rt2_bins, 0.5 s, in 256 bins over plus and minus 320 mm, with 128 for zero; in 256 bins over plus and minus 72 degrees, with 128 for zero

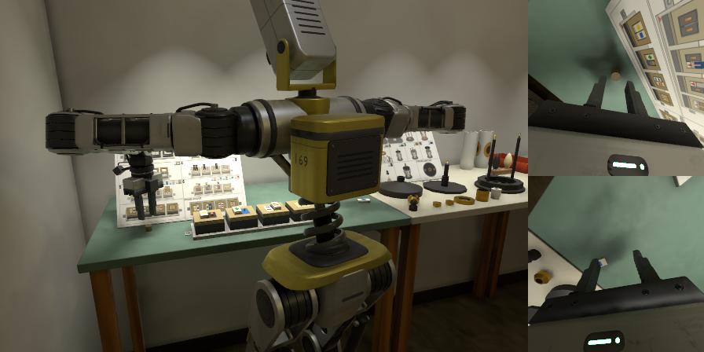R 271 -355 97, 0 1 -100, 62 79 1, 59. L 418 324 56, 0 0 -100, 53 -85 0, 34. Base. Camera -608 460 429, 85 -45 -26, -47 -88 -2

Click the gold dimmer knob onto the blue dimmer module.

0 125 102 114 128 128 142 118 128 128 128 128 128 128 177 128 128 128
